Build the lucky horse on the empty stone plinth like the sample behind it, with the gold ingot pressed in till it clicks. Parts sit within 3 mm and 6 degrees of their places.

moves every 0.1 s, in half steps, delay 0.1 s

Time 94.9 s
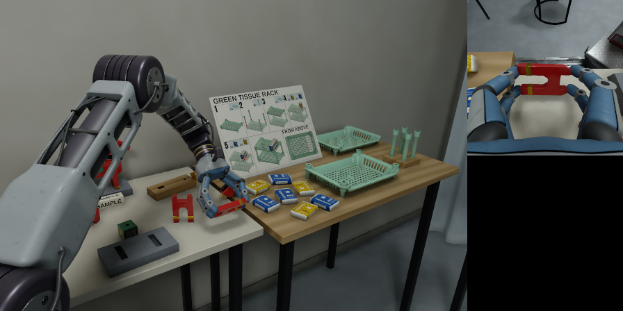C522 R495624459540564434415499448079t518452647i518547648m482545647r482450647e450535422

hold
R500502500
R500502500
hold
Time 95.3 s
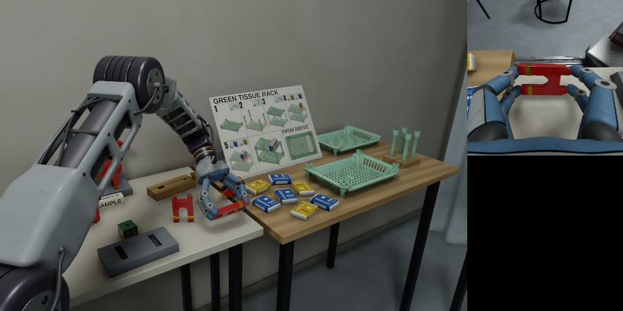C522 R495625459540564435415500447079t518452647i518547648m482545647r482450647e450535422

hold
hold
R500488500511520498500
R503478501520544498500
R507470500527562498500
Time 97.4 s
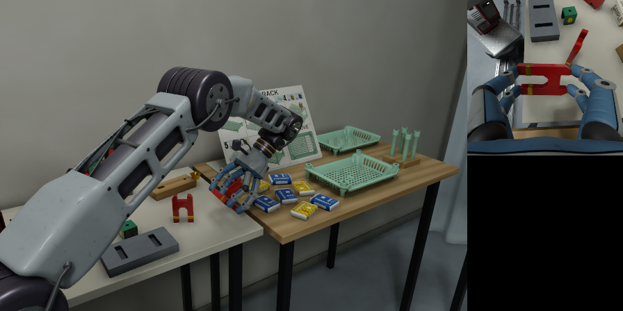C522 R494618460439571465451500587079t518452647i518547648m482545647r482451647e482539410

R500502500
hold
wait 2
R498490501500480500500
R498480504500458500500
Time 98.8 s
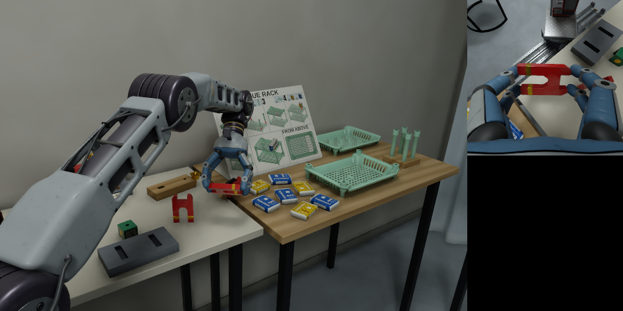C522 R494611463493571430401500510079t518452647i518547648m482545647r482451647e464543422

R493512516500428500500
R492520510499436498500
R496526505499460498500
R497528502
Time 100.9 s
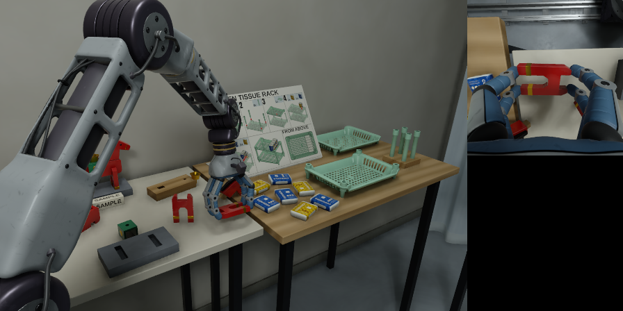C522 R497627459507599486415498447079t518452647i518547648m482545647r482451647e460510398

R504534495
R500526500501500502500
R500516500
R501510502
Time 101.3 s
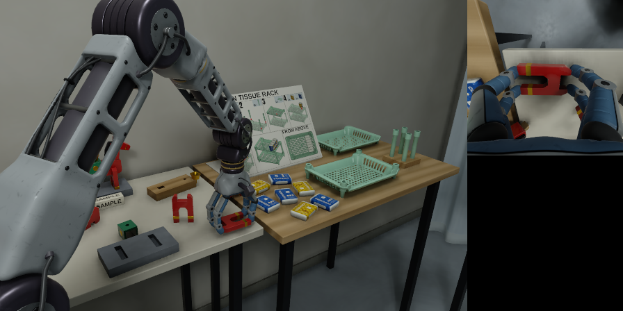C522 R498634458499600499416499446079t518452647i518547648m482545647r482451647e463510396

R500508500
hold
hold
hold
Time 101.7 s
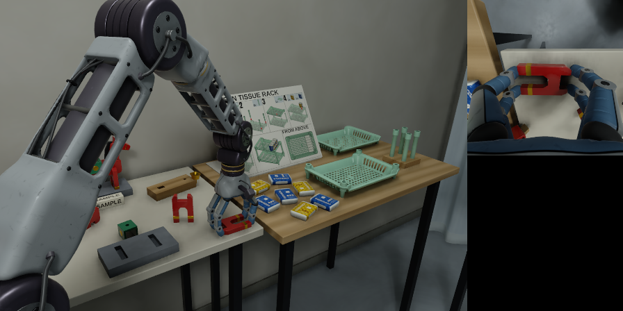C522 R498636458499600499416499446079t518452647i518547648m482545647r482451647e464511397

Rt500506500i500491500m500489500r500513500
Rt500499500i500499500m500500501r500500501
Ri500501500m500501500r500499500
hold
Rt500499500i500501500r500499500
Rm500501500r500499500
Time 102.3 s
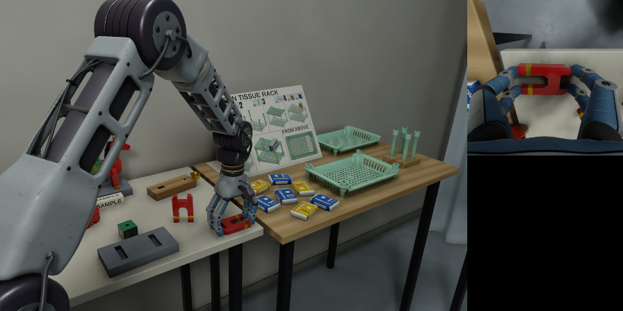C522 R498636458499600499416499446082t518451647i518549648m482547648r482449647e464511397

Rt500495500i500505500m500505500r500495500
Rt500494500i500509500m500510500r500491500
Ri500510499m500507499r500490499
Rr500492499
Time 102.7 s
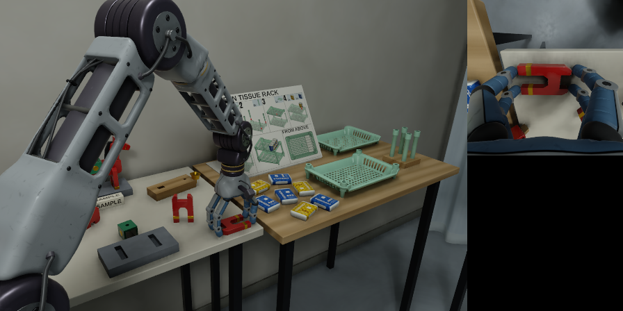C522 R498636458499600499416499446091t518446647i518553648m482552648r482445647e464511397

Ri500501499r500495499
Ri500498499r500497499
Ri500497500r500502500
Rr500505500
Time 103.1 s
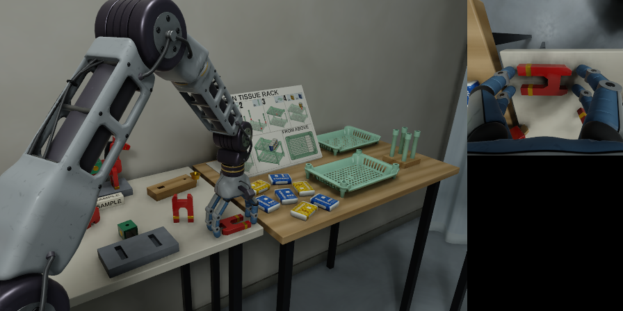C522 R498636458499600499416499446097t518444647i518557647m482556647r482438646e464511397

Rr500506501
Rr500504500
Ri500497500m500497500r500504501
R500496500t500508500i500486501m500486501r500514501
R500490500t500500499i500501500m500501500r500501500
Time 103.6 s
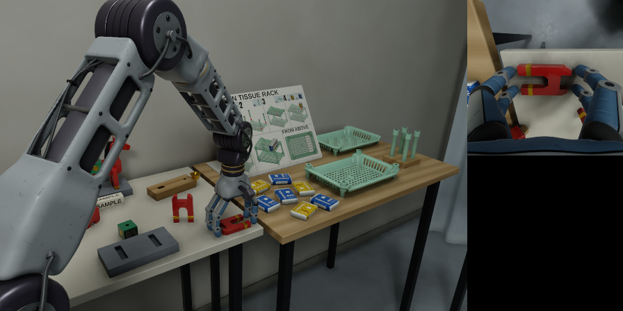C522 R498636458499600499416499446094t518444647i518555647m482554647r482444647e464511397

R500480500t500498500i500504500
R500470500t500496500i500507499r500494499
R500466500
R500468500r500499500
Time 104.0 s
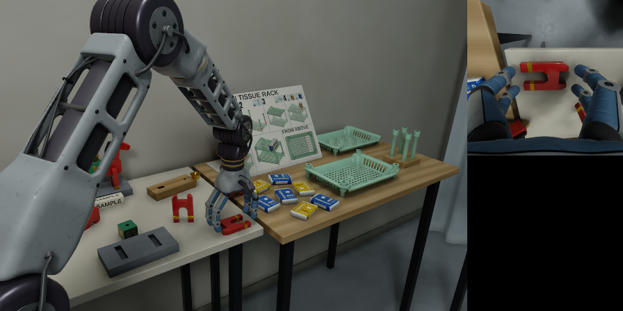C522 R498631458499600499416499446095t518444647i518556647m482555647r482445647e463509395

R500478500
hold
hold
hold
R498494501492480493500t500504500i500496500m500497500r500504500
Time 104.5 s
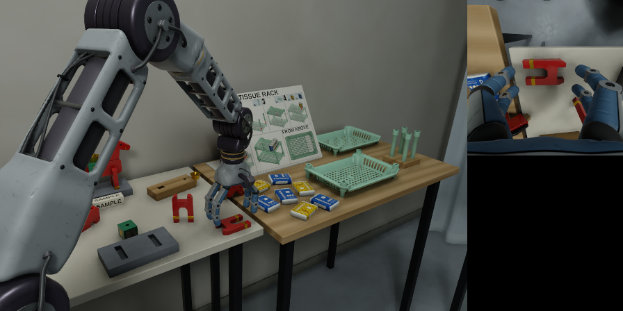C522 R498628458499600499416499446096t518444647i518556647m482556647r482444647e462507393

R497488502482460485500t500507500i500493500m500493500r500507500
R495486503478444478500t500510500i500490500m500490500r500510500
R497488502477436472500t500501500i500498500m500499500r500502500
R494488501478432466500t500502500i500492500m500493500r500508500
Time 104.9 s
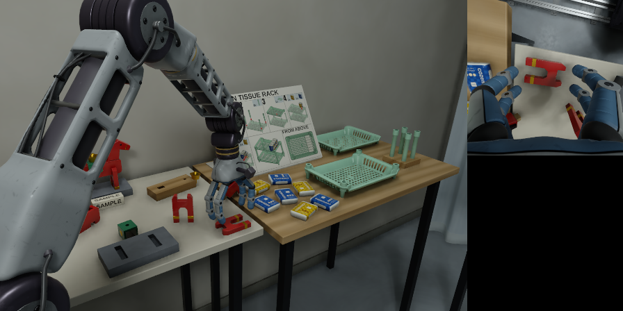C522 R498626458509599490431500427083t518451647i518550646m482550647r482450647e459507396

R493488500482432464500t500495500i500498500m500498500r500502500
R495486499488432463500t500499500i500496500m500495500r500504500
R495488499491432461500t500503500i500498500
R494488497495436464500t500506500
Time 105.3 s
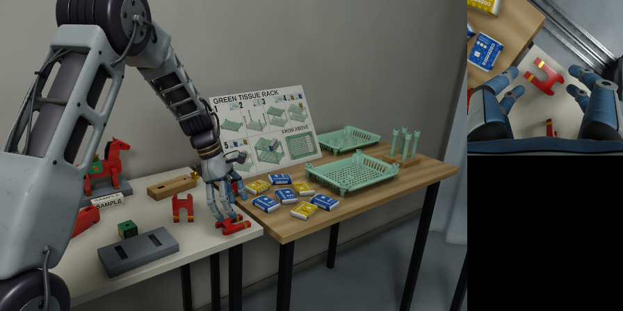C522 R498623458539592490474500403080t518449647i518545647m482546647r482455647e450505396

R495490496499440466500t500505500
R500490496502446468500t500504500i500493500m500493500r500508500
R498492497504452472500t500510499i500482498m500482498r500518498
R498494497506458475500t500501500i500501500m500501500r500499500
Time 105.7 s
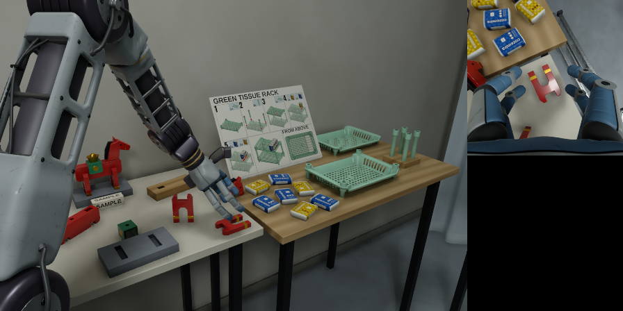C522 R497621458560579511518500402071t518456647i518542647m482543647r482457647e443500391

R498496497508460479500t500498500
R499502498508464482500
R501510497507468484500
R500522500506480490500
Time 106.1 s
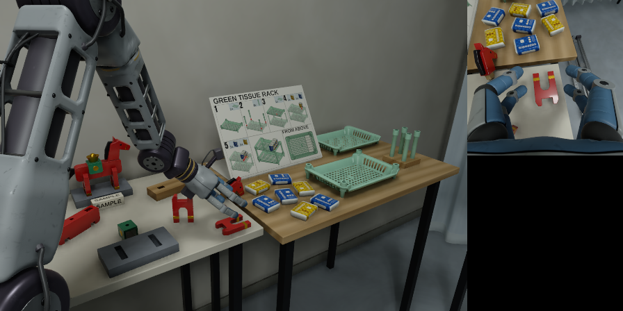C522 R497619457565569530542500409067t518458647i518541647m482541647r482459647e443497388

R500526500
R498524501
R500514500
R500510500
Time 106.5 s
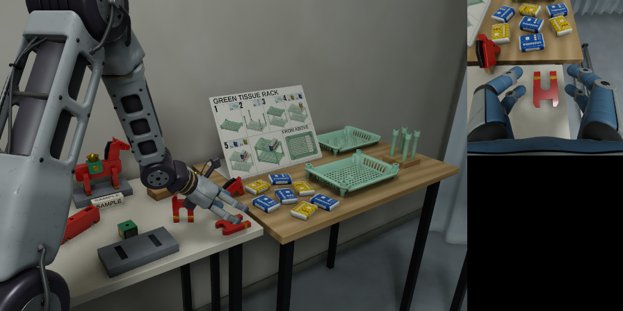C522 R497624457565564540552500415070t518457647i518543647m482543647r482457647e444500391

R501504502
R501502502
hold
hold
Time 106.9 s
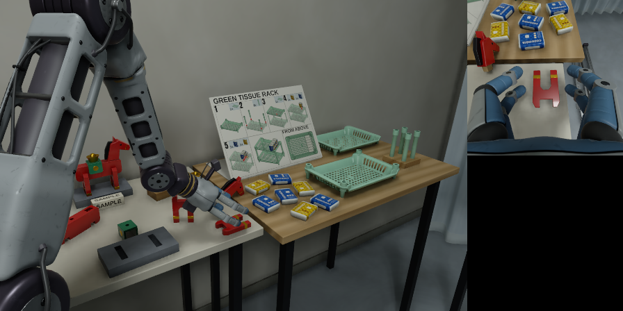C522 R497625458565564540552500415070t518457647i518543647m482543647r482457647e445501392

hold
R500514500500498500500
R503526501
R503532501500498500500
R500526500
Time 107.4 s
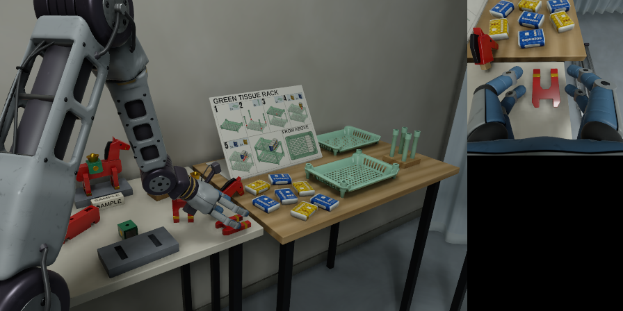C522 R497628458565564541553500415070t518457647i518543647m482543647r482457647e445502394

R500520500
R500514500
R500508500
R500506500
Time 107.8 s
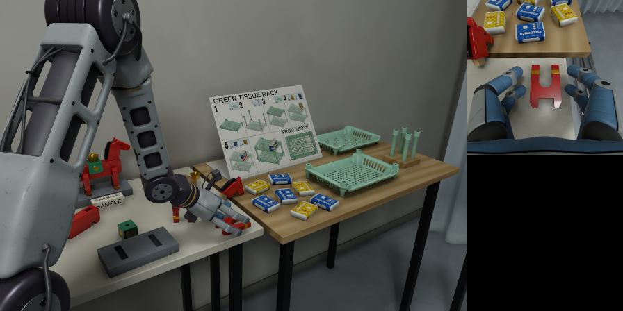C522 R497632458565564541553500415070t518457647i518543647m482543647r482457647e447505397

hold
hold
Rt500504500i500496500m500497500r500504500
R499504498t500507500i500493500m500493500r500507500
Rt500510500i500490500m500490500r500510500
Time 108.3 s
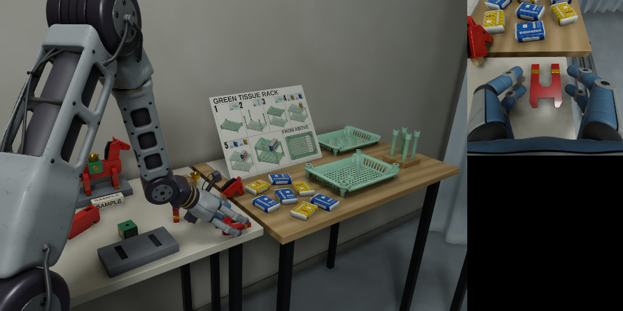C522 R497633458565564541553500415069t518458647i518543647m482543647r482457647e447505398

Rt500502500i500498500m500497500r500503500
R500504500t500507499i500489499m500488499r500512499
Rt500514497i500480496m500478496r500522496
Rt500519495i500474493m500472493r500528493
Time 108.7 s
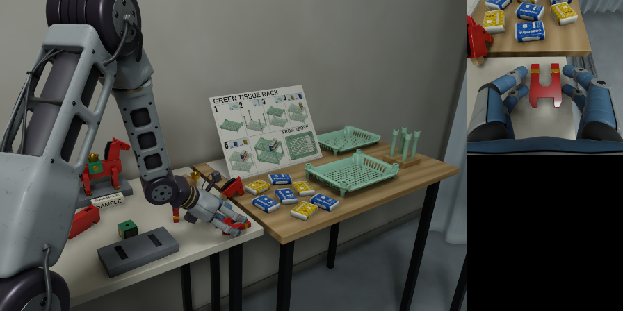C522 R497633458565564541553500415053t518465647i518534646m482538647r482463646e447505398

Rt500514496i500481494m500475493r500525493
Rt500491503i500513504m500497501r500503501
Ri500519506m500497501
hold
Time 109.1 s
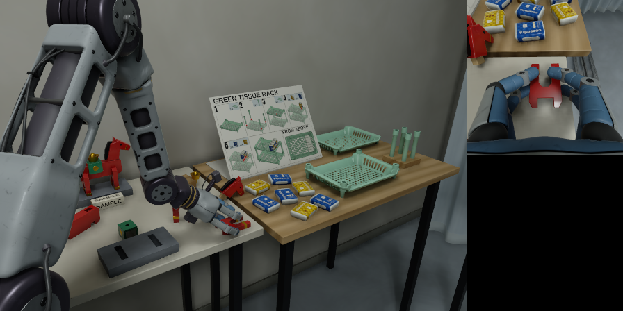C522 R497633458565564541553500415018t518481643i518514642m482534646r482467646e447505398

Rm500495500r500505500
R500500500t500499500m500494500
R500484500503500501500r500506500
R499462498509502499500m500493499r500507499
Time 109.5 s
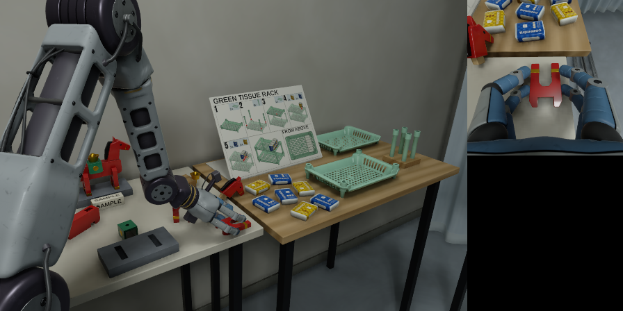C522 R497633458565564541553500416045t518469647i518530647m482534647r482466647e447505397

R490438494520512502500m500492499
R480434489531526510500r500508499
R470448485539544519500m500491498
R470472485545554525500r500509498
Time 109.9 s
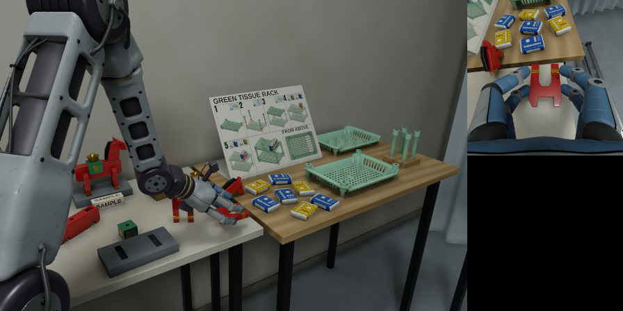C522 R495622457567560544546513412046t518469647i518531647m482534648r482466647e443499390

R469488486548560527500m500490498r500510498
R470492485548562527500m500490498
R469494486547562526500m500489498r500511498
R471494487548562523500
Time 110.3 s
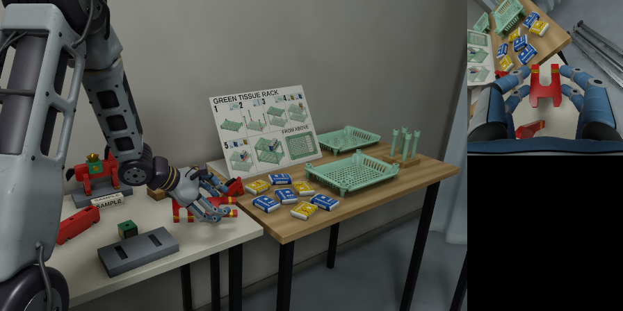C522 R489618453572560535502548412046t518469647i518531647m482534647r482466647e437497388

R471496487550562522500m500488497r500512497
R471496487549562520500
R471498487547564521500m500487497r500512497
R471498487548564518500r500513497
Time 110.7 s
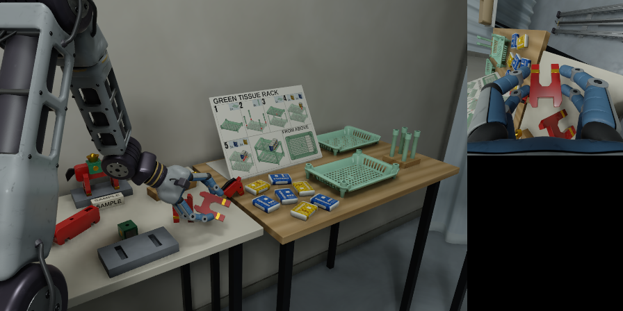C522 R483617450575562523459571444046t518469647i518531647m482534647r482467647e432496388

R473496486548564518500m500486497
R472496488547564517500
R474496487546566515500m500485497r500514497
R474498487546568515500
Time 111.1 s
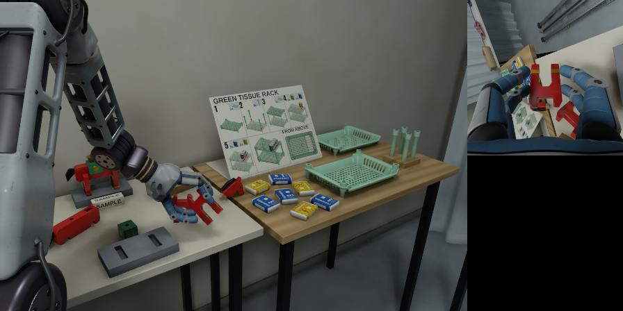C522 R477616446574566510434575496046t518469647i518531647m482534647r482467647e429496388

R474496487545568513500m500484497r500515497
R475496489542568513500m500484496
R475496489539570512500m500483496r500516497
R477496488539572512500
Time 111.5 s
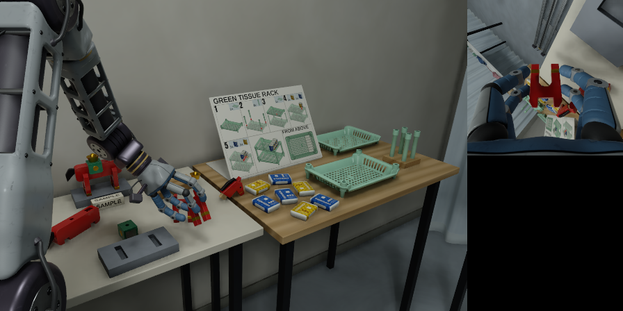C522 R471616443569572497439561551046t518469647i518531647m482534647r482467647e428496388

R477496488538572510500m500482496
R477496488536572509500r500517497
R477496488533574509500
R479496487533576509500m500481496r500518496
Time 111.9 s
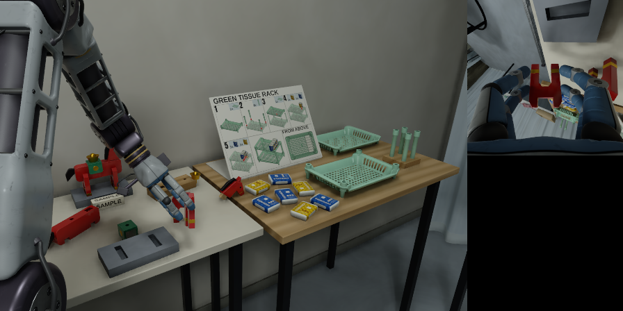C522 R466615441559579484473538589046t518469647i518531647m482533647r482466647e428496387

R479496487530576508500
R479494487526578508500m500480496r500519496
R479496487523578507500
R479496487520580507500r500520496
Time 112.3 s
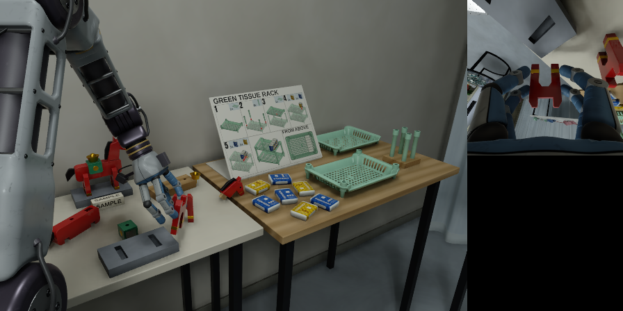C522 R461615438542587474524517595046t518469647i518531647m482533647r482466647e431495386

R477496488516580507500m500479495r500520495
R479496487511580507500r500521495
R479496487508580507500
R480498486506582506500m500478495r500522495
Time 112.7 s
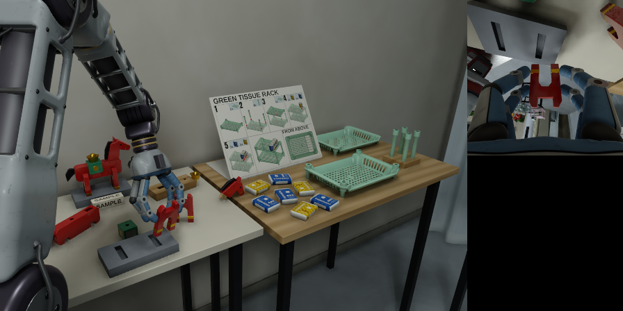C522 R455614435520592466573509568046t518469647i518531647m482533647r482467647e434495385

R481498488501582506500
R480498486497582506500
R479496487493582508500m500477494r500523494
R480496486491580508500
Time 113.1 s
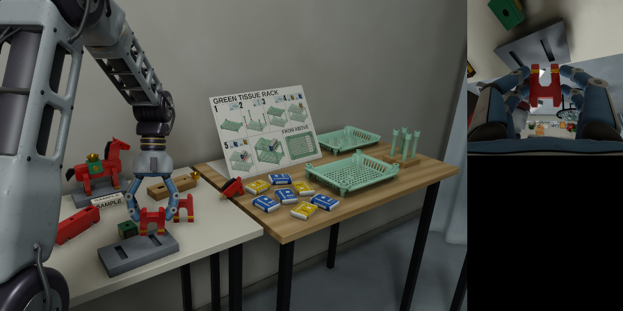C522 R450613432495593463598511516046t518469647i518531647m482533647r482467647e438495384

R480498486486580508500r500524494
R480500486483580510500
R479502484478578513500m500476494
R477504484473574513500r500525494
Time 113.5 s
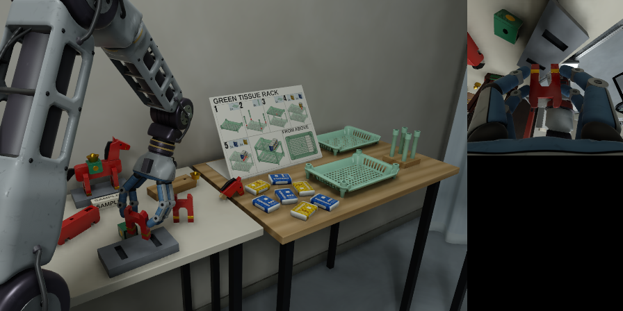C522 R445613429468588466589515457046t518469647i518531647m482533647r482467647e444495383

R471512482470562513500r500525493
R470520480472548512500m500475493r500526493
R479528487482528508500
R493528495
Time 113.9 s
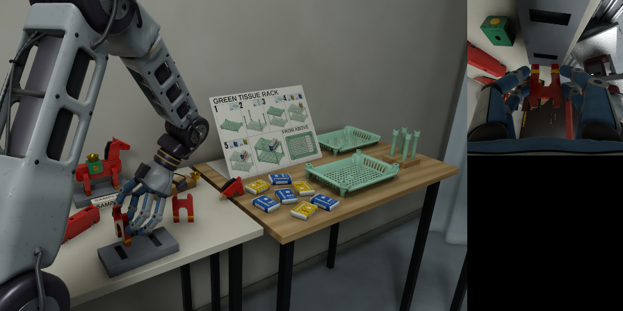C522 R439615425446578469559509420046t518469647i518531647m482533647r482467647e449497385

R500524500m500474493r500527492
R500516500
R500508500
R500504500m500473492r500528492
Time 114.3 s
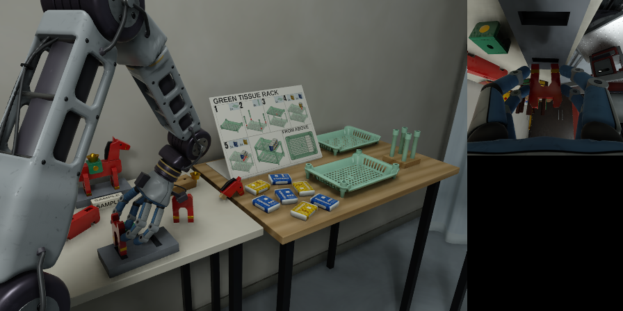C522 R438620425443576469555507417046t518469647i518531647m482533647r482467647e450499388

hold
R500502500
Rm500472492r500529491
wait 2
R501504502501500497500r500530491
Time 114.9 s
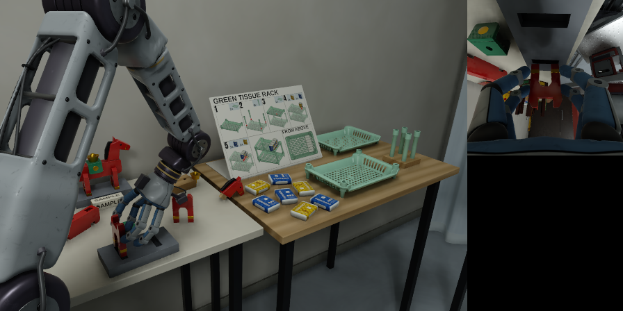C522 R438620425443576469556507417046t518469647i518531647m482533647r482467647e451500389

R501506502502500496500m500471491
R498508501
R500508500
R502508499m500470491r500531490
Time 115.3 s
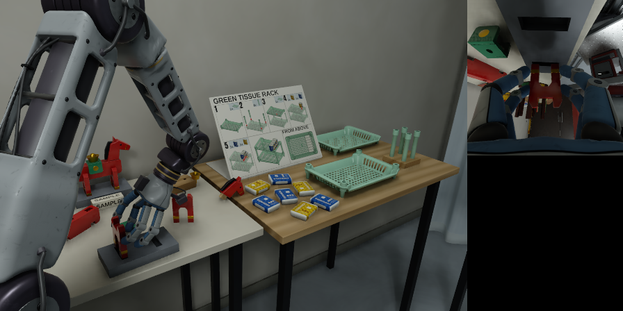C522 R438622425445578470556507417046t518469647i518531647m482533647r482467647e450500389

R503506498
R500506500498500497500
R497510502494500494500m500469490r500532490
R496512505493500495500
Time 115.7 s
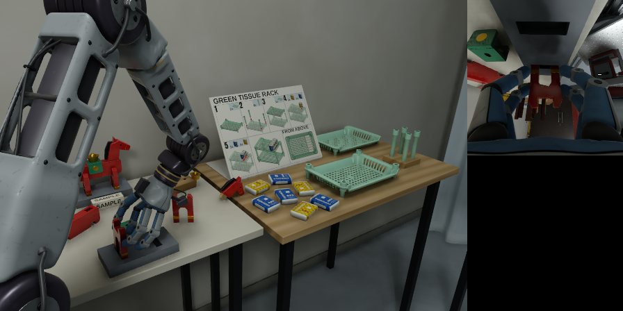C522 R438623425446578469556506417046t518469647i518531647m482533647r482467647e451500389

R498514504493500495500r500532489
R499510503r500533489
Rm500468490
Rm500468490
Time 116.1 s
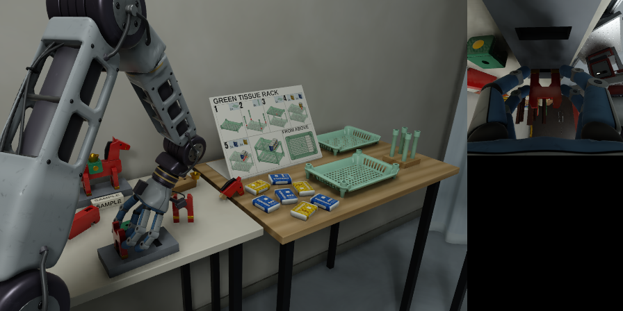C522 R438625425448578465556501417046t518469647i518531647m482533647r482467647e450502392

hold
Rt500498500i500502500m500470490r500532489
Rt500495500i500506500m500473492r500529491
Rt500491500i500509500m500477493r500525492
Rt500492500i500508500m500480494r500522493
Rm500481494r500521493
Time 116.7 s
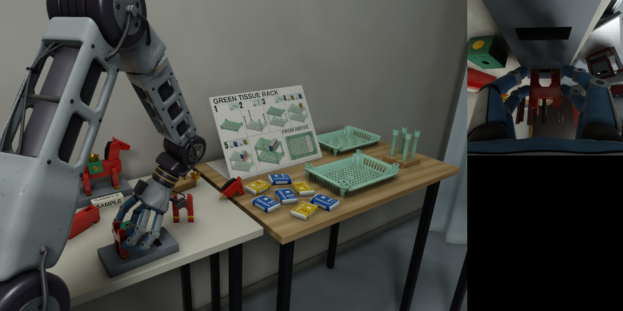C522 R438625426448578465556501417056t518464647i518536647m482533647r482467647e450502392

Ri500503500m500482495r500519494
Rm500484496r500518495
Rm500485496r500516496
Rm500486497r500515497
Rm500488498r500514497
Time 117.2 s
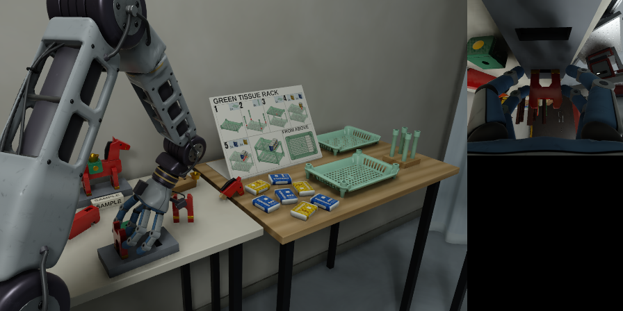C522 R438625426448578466556501417066t518459647i518541647m482534646r482466646e450502392

Rm500489498r500512497
Rm500491499r500511498
Rm500492499r500510498
Rm500493499r500508499
Rm500494499r500507499
Rm500496500r500506500
Rm500497500r500504500
Rm500498500r500503500
Rm500499500r500502500
Rm500501500r500501500
Rm500502501r500499500
Rm500503501r500499500
Rm500504501r500498500
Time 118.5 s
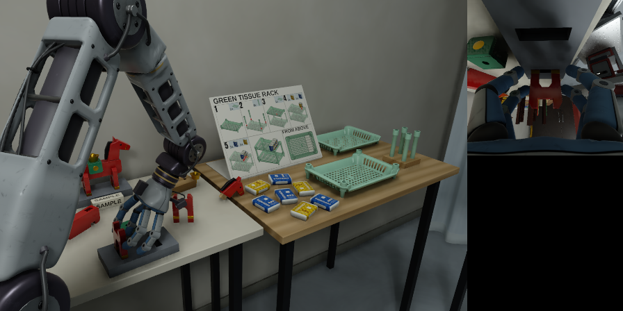C522 R438625426448578466556501417066t518459647i518541647m482536646r482465646e450502392

Rm500504500r500497500
Rr500496501
Rr500496501
Rr500497500
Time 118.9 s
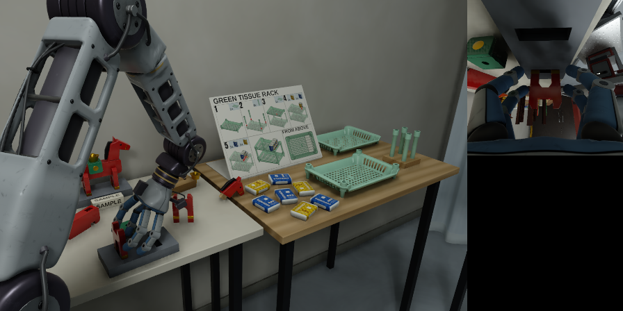C522 R438625425448578466556501417066t518459647i518541647m482540647r482462647e450502392

hold
hold
hold
hold
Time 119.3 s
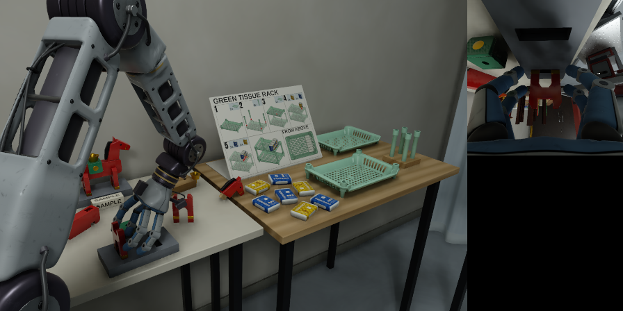C522 R438625425448578466556501417066t518459647i518541647m482541647r482459647e450502392

R501496502
R504492502
R510486506
R515476510
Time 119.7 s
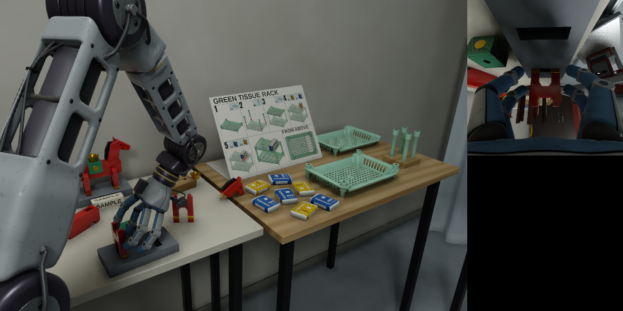C522 R438624426448578466556501417066t518459647i518541647m482541647r482459647e450502392

R512454509500496500500
R508438509501488497500
R509444520507462492500
R515460533512436488500
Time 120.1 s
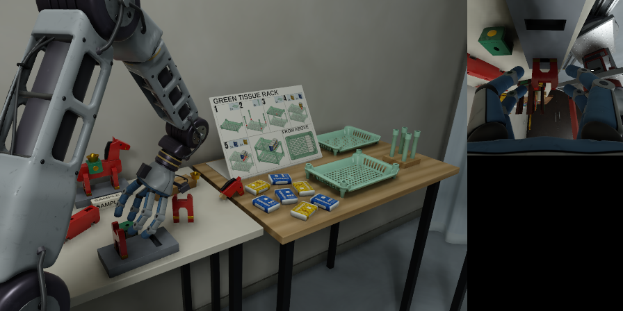C522 R441614428451579463561501421066t518459647i518541647m482541647r482459647e449499388

R517474541515422486500
R519482540516418488500
R520488539520418491500
R519490537522418494500
